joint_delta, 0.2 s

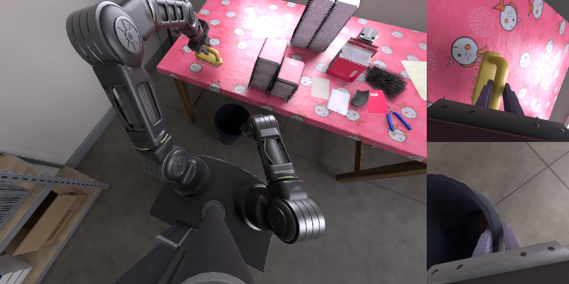R joints -25 104 -27 64 -15 6 69, 572 -29 313, 32 -2 -95, -38 -92 -11, 23. L joints 1 19 -12 93 -4 30 68, 661 327 848, 57 -7 -82, 81 -10 57, 24. Torso joints 373. Camera 25 23 1356, 33 14 -93, 39 -92 0

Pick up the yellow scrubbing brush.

R487496519519469467460478 L420485459549438474609476
